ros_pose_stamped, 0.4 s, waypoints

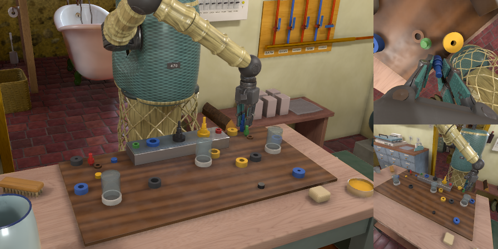R 535 197 48, 1 0 -100, -81 -58 0, 22. Camera 1878 -522 731, -85 30 -42, 32 95 3
pose: {position: {x: 0.5350, y: 0.1971, z: 0.0477}, orientation: {x: -0.890, y: 0.456, z: -0.002, w: 0.001}}
gripper: {position: 0.0217}

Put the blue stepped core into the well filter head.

pose: {position: {x: 0.5400, y: 0.1811, z: 0.1110}, orientation: {x: -0.833, y: 0.553, z: -0.002, w: 0.006}}
gripper: {position: 0.0100}
